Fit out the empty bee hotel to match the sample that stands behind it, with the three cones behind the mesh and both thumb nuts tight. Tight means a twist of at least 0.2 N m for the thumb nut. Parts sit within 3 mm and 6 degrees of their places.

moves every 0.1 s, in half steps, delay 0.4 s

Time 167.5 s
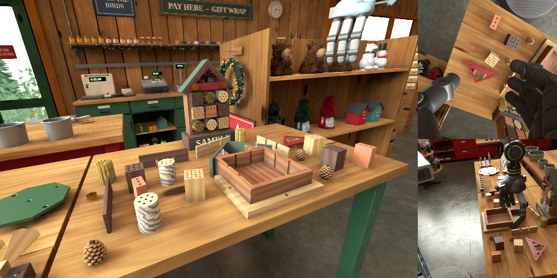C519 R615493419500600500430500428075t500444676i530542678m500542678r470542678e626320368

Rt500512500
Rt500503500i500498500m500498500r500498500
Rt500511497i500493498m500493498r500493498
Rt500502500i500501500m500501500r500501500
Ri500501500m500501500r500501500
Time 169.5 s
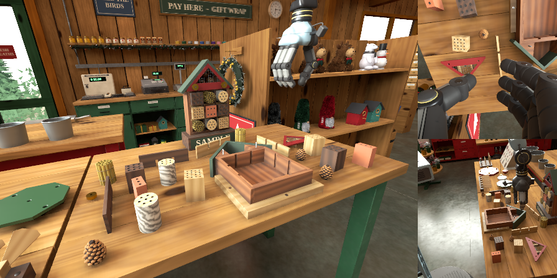C519 R574512423498600501402499482036t500470676i530529678m500529678r470529678e590337377

R379554512501550503500
R379554512502550505500
R379554512502552505500
R380552515502552505500
R383550514502548505500
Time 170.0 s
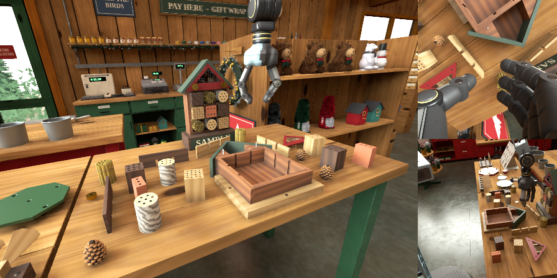C519 R543525427498600502404497528036t500470676i530529678m500529678r470529678e562353374

R392548511500544504500
R419544509501534503500
R452540507501522503500
R481528503
hold
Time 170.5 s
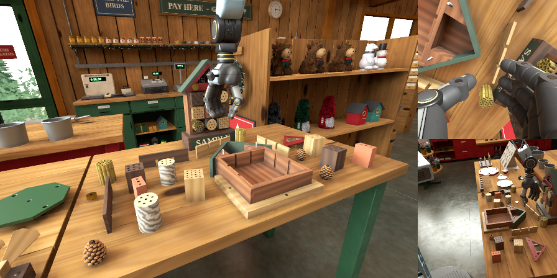C519 R513539430496600504426494567036t500470676i530529678m500529678r470529678e539374366

R502500501502500501500
hold
R500500500
R500502500t500502500i500498500m500498500r500498500
R499512502t500505500i500495500m500495500r500495500
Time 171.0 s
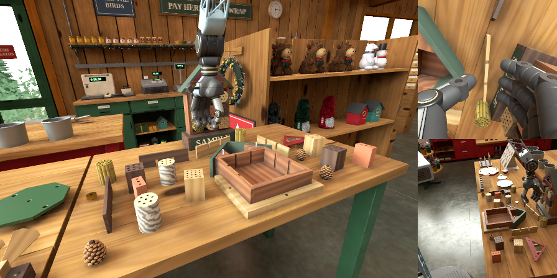C519 R501547431496600505439494579036t500470676i530529678m500529678r470529678e531386363

R497526501500502500500i500495500m500495500r500495500
R497544501t500505500i500495500m500495500r500495500e495538502
R499552502502502501500t500505500i500495500m500495500r500495500e494546504
R500554500t500505500i500495500m500495500r500495500e498544506
R500548500t500505500i500495500m500495500r500495500e501542509
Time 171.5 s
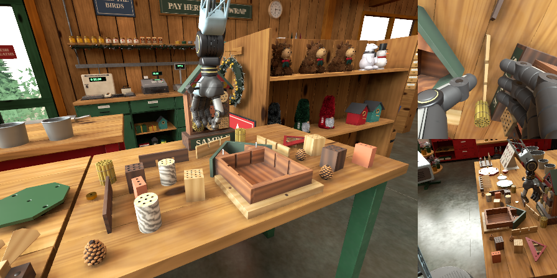C519 R501548431496600505439493579033t500471676i530527678m500527678r470527678e531387363

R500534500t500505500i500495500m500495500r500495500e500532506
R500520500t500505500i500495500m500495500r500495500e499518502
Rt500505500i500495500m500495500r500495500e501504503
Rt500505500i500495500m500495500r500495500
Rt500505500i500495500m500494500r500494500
